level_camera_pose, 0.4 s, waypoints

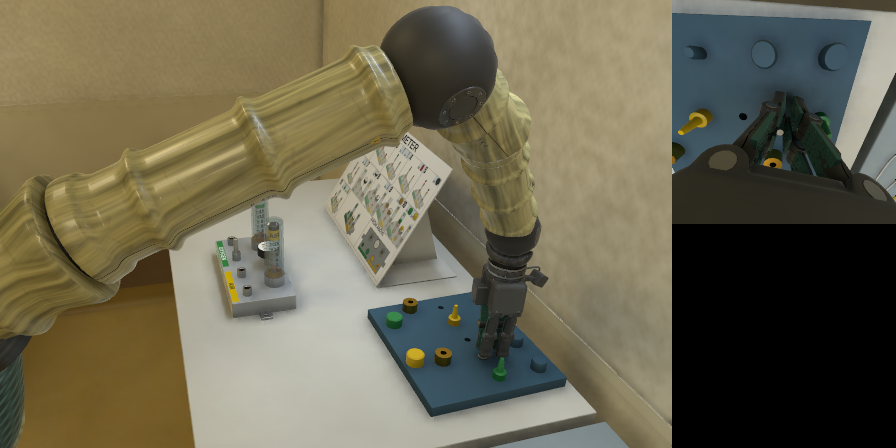R 299 693 910, 0 100 0, 6 0 -100, 9. Base. Camera 743, 1 45 89, 100 -3 0
R575673478500600500506500400009 B500500500

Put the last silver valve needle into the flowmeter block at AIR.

R575665478501600500505500400007
